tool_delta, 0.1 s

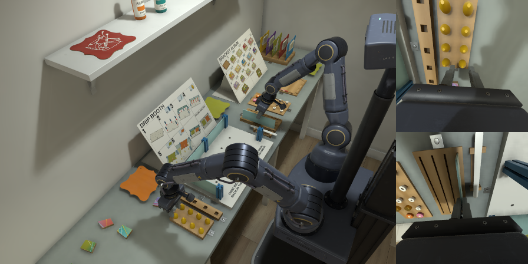R 259 1047 1191, -21 97 14, -55 0 -84, 2. L -159 1046 643, 0 100 0, -55 0 -84, 34. Base. Camera 1097, -4 69 72, 100 6 0

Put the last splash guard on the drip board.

R498500490500500500498 L500500500500500500500 B500500500
